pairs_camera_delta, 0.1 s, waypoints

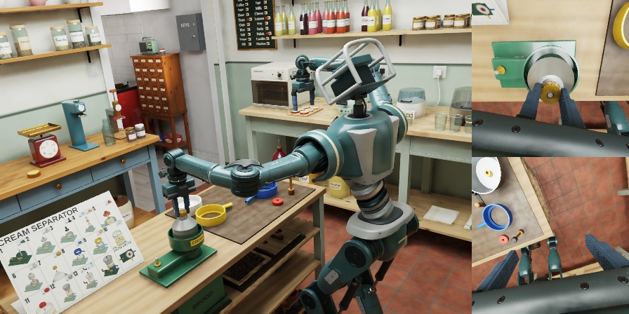R 331 -251 1943, 10 93 35, 77 -29 57, 110. L -196 200 1460, 8 93 35, 82 -26 52, 30. Base. Camera 870, -10 -93 -35

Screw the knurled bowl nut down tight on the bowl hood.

R: position x=+0 y=+0 z=+0 | L: position x=+0 y=-1 z=+0 rotation rx=+1.4 ry=+15.3 rz=+5.6 grip=-9 | base forward=+0 left=+0 turn_left=+0.0
